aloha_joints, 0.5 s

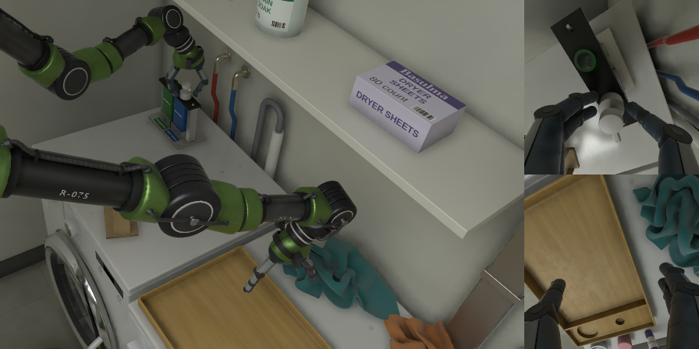R joints -5 55 20 3 -115 5, 661 -165 138, 0 0 -100, 100 0 0, 126, tips 0 -75 146, 12 74 147, -12 74 147. L joints 34 33 67 30 -74 129, 630 524 169, -1 0 -100, 96 -26 -1, 40, tips 0 29 145, 12 -27 146, -12 -28 146. Torso joints 776. Base. Camera 233 -753 1086, 36 65 -67, 92 -35 15
[0.589, 0.571, 1.175, 0.524, -1.292, 2.259, 0.31, 0.000, 0.029, 0.145, 0.012, -0.027, 0.146, -0.012, -0.028, 0.146, -0.084, 0.963, 0.354, 0.060, -2.013, 0.090, 1.00, 0.000, -0.075, 0.146, 0.012, 0.074, 0.147, -0.012, 0.074, 0.147, 0.776, 0.000, 0.000, 0.000]

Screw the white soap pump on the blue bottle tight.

[0.565, 0.530, 1.240, 0.378, -1.181, 2.540, 0.21, 0.000, 0.023, 0.145, 0.012, -0.021, 0.146, -0.012, -0.020, 0.146, -0.085, 0.964, 0.352, 0.060, -2.012, 0.091, 1.00, 0.000, -0.075, 0.146, 0.012, 0.074, 0.147, -0.012, 0.074, 0.147, 0.776, 0.000, 0.000, 0.000]
